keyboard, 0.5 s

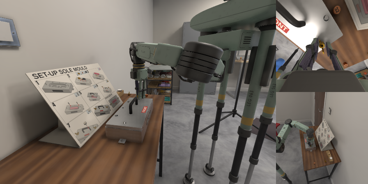R 1 221 662, 0 100 0, -59 0 81, 24. Base. Camera 1109, -1 29 96, 100 4 0

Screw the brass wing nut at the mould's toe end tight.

> d14 r14 s20 x24
